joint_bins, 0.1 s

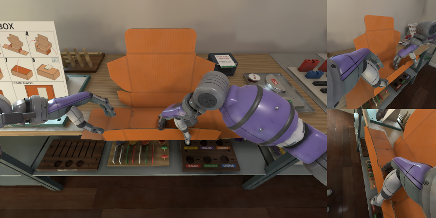R joints 75 35 -59 112 58 -78 15, 445 -36 869, -18 -8 -98, 63 76 -18, 96, tips 16 -8 123, 21 106 124, 4 106 125, -13 107 121. L joints 29 48 3 125 82 -65 15, 425 166 964, -7 -59 -81, -92 36 -18, 42, tips 15 -18 125, 21 -75 125, 4 -75 125, -13 -76 122. Torso joints 421. Base. Head 0 48. Camera 167 0 1301, 67 0 -74, 0 -100 0

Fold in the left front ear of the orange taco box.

128 128 128 128 128 128 128 255 128 128 128 128 128 128 128 128 128 128 128 128 123 125 126 123 126 132 119 111 128 128 128 128 128 128 128 128 128 128 128 128 128 128 128 128 128 128
